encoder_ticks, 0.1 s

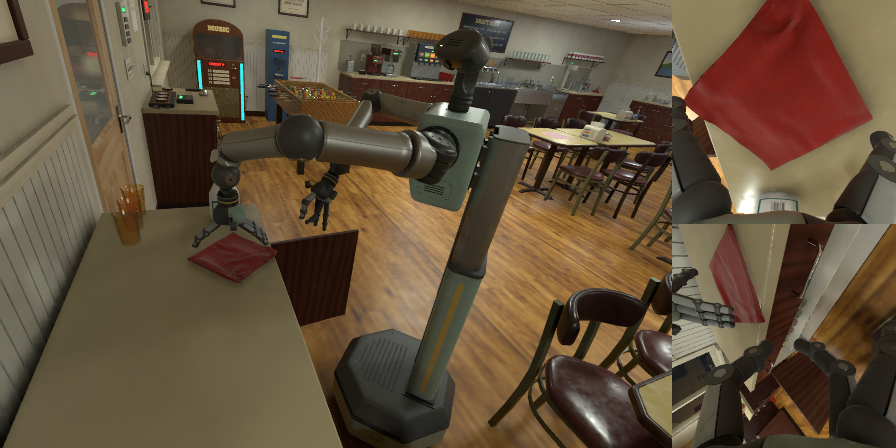R joints 96 15 -118 113 -20 -18 -77, 447 168 975, 18 68 -71, -22 -67 -71, 22, tips 0 -21 145, 23 102 129, 0 19 147, -23 103 129. L joints 107 50 -127 81 -67 15 -16, 573 415 949, -1 -2 -100, 73 68 -2, 126, tips 0 102 125, 23 -102 129, 0 -102 129, -23 -102 129. Torso joints 789. Camera -28 1111 1562, 31 -81 -49, -90 -41 11
3136,2218,710,3331,1824,1846,1174,22,0,-21,145,23,102,129,0,19,147,-23,103,129,3264,2612,598,2969,1282,2224,1865,126,0,102,125,23,-102,129,0,-102,129,-23,-102,129,789

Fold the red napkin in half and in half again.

3136,2227,704,3340,1832,1840,1167,22,0,-21,145,23,102,130,0,20,147,-23,102,130,3224,2602,621,2949,1287,2206,1839,126,0,102,125,23,-102,129,0,-103,129,-23,-102,129,790
